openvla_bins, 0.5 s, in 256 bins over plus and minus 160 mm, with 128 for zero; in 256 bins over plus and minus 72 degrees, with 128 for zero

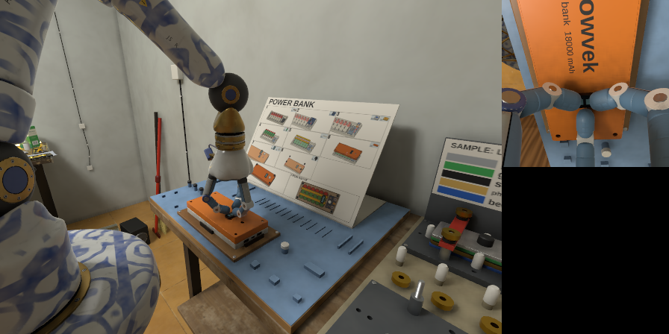R -40 101 534, 1 94 33, 99 -6 14, 11, tips 0 -14 132, 12 7 133, -11 6 132. Base. Camera 1184, -1 -94 -33

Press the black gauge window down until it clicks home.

129 136 129 128 128 128 0 128 133 128 124 126 128 132 125 128 128 128 128
